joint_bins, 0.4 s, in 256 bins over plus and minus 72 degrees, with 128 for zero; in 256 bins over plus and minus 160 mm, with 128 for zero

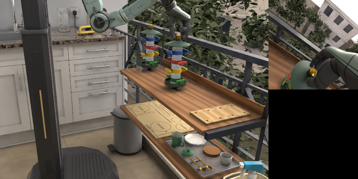R joints 16 13 111 15 -90 -22, 614 -78 304, -1 -1 -100, 98 18 -1, 35, tips 20 29 149, 31 83 150, 8 83 150, -13 49 80. Torso joints 831. Base. Camera 78 -1511 570, 19 91 -36, 98 -20 1

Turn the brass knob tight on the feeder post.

136 141 108 159 109 74 78 128 128 128 128 128 128 128 128 128 128 128 128 128 128 128 128
